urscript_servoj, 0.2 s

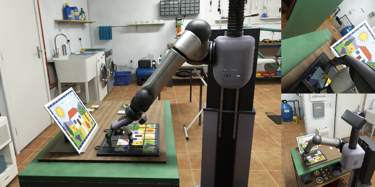R joints 116 -9 -35 103 -4 -5 74, 464 -391 846, -1 0 -100, 25 -97 0, 63, tips 13 2 104, 20 77 105, 6 77 105, -8 34 55. Torso joints 769. Base. Camera 1198 -40 1266, -91 -32 -27, -33 94 -4
servoj([2.0235, -0.1626, -0.6025, 1.7915, -0.0655, -0.0953, 1.2977])
rq_move(56)
set_thumb([0.013, 0.002, 0.104])
set_index([0.020, 0.077, 0.105])
set_middle([0.006, 0.077, 0.105])
set_ring([-0.008, 0.034, 0.055])
set_torso([0.769])
set_base([0.000, 0.000, 0.0000])

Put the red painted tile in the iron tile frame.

servoj([2.0996, -0.1030, -0.6292, 1.8773, -0.1005, -0.0470, 1.2472])
rq_move(55)
set_base([0.000, 0.000, -0.0001])
